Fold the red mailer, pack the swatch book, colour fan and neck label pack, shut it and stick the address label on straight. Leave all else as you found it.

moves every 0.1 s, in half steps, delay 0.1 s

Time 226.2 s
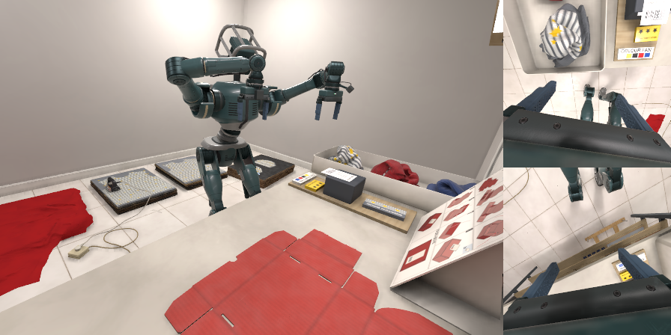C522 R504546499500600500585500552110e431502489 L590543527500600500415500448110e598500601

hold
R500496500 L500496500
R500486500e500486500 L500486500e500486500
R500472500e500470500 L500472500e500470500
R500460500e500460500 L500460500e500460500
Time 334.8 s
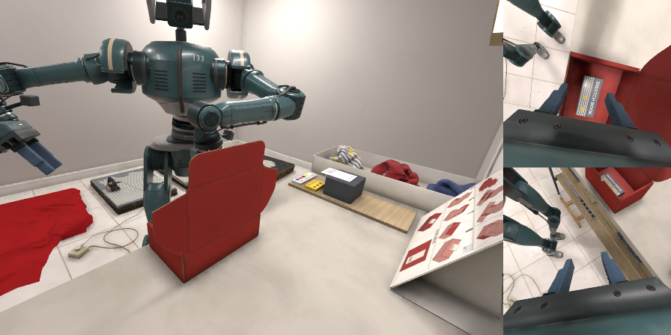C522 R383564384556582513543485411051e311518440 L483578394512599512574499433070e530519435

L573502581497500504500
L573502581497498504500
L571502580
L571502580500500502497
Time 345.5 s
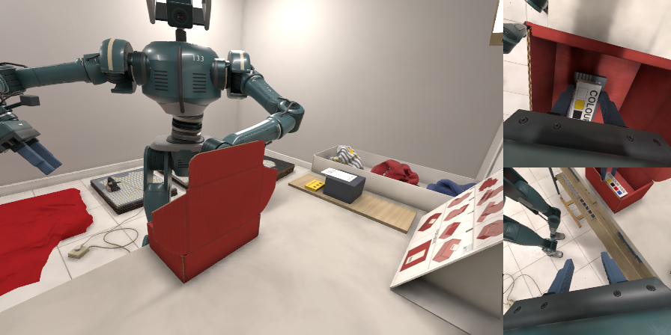C522 R383564384556582513543485411051e311518440 L483600385500600500574500432052e532530440

hold
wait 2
L495456497
L488412498e509456488
L482400508e512450490
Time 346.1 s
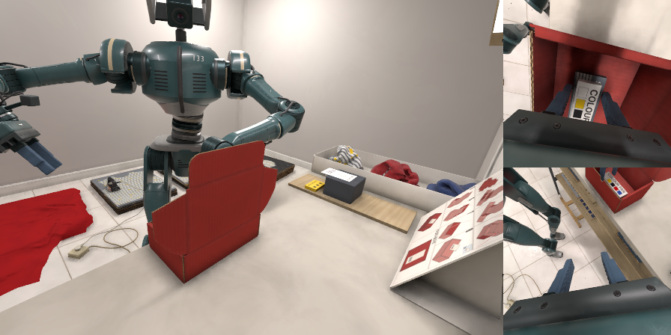C522 R383564384556582513543485411051e311518440 L482597385500600500574500432056e533528440

L484416525502504500500
L514446550502518500500
L546476571502530500500
L566490577500536500500
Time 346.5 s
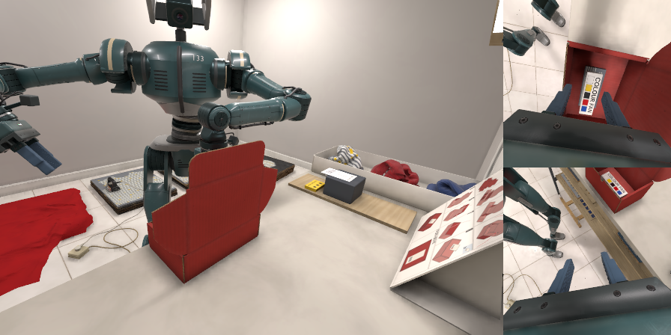C522 R383564384556582513543485411051e311518440 L481579391500600500569500428056e538520441

L568494578500538500500
L568498578502536500500
L568498578502536500500
L568498576502536500500
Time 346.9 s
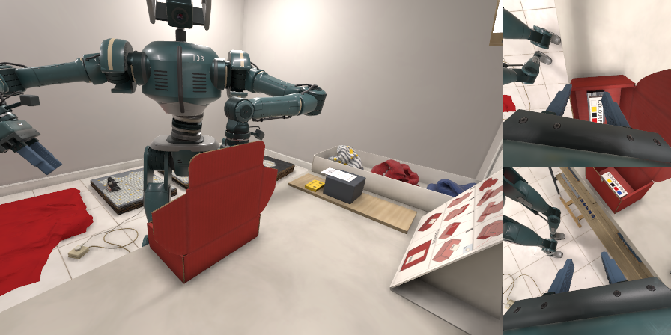C522 R383564384556582513543485411051e311518440 L496577408500600499547499412056e553517456

L570496574502536500500
L571496572502536500500
L573496569500536500503
L577494563500536500500
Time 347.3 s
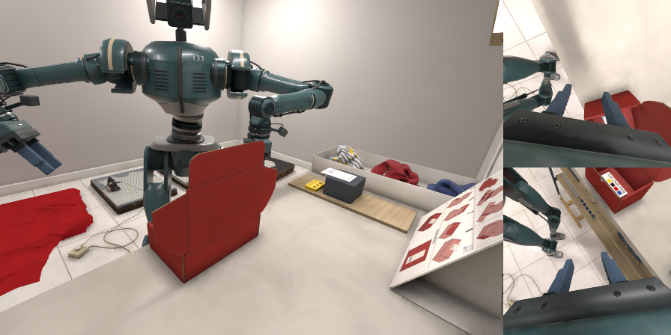C522 R383564384556582513543485411051e311518440 L511576424500600500522500402056e564513477

L577494559502536500508
L580494558502536498500
L582494556500538500507
L584494557500538500500
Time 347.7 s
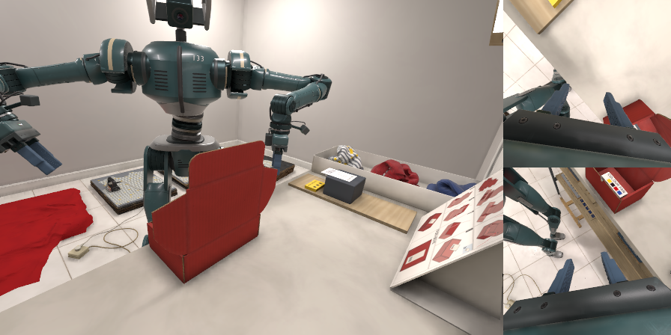C522 R383564384556582513543485411051e311518440 L526575436500600500498500400065e568507500

L585494555500536500507
L585494553500536500500
L585494555502536498507e480480576
L583494554500536498500e476486566
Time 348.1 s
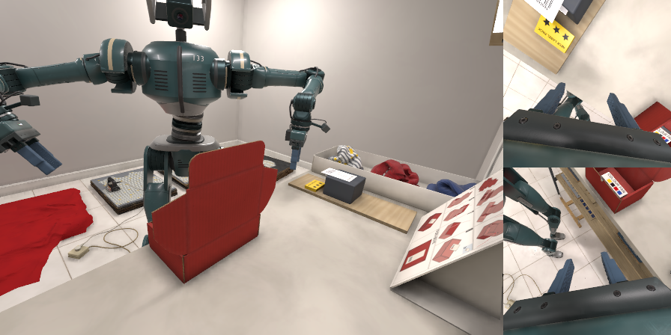C522 R383564384556582513543485411051e311518440 L547573450499600499467499406079e565500521

L583494554500538500508
L585494555502538500500
L580494549500534500507
L549496531500522500500
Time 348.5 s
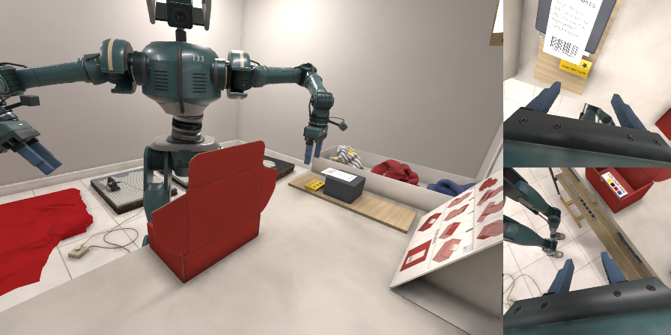C522 R383564384556582513543485411051e311518440 L565572462500600500442500418094e560497534

hold
hold
hold
hold
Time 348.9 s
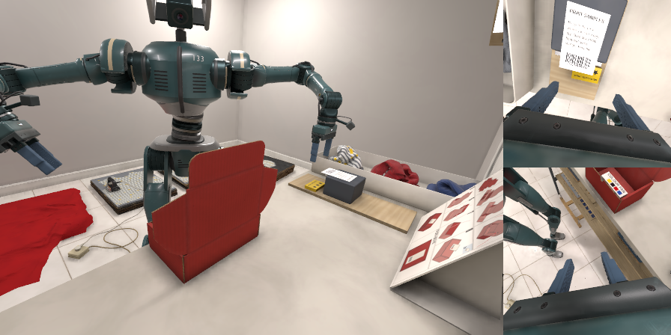C522 R383564384556582513543485411051e311518440 L571571466499600500435499424101e558495537

hold
L502540500
L506580501
L506596501500502500500e516516471
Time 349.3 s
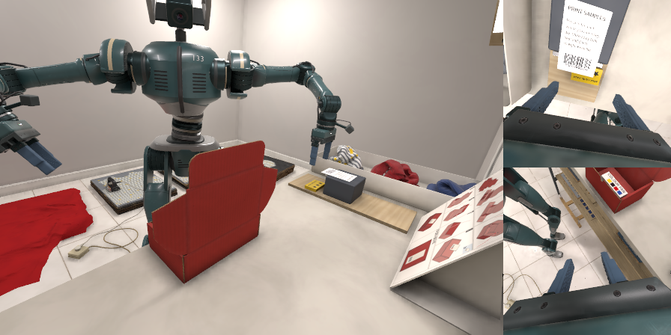C522 R383564384556582513543485411051e311518440 L572577466500600500435500424101e559495536

L502592500
L500576500
L500560500
L500544500
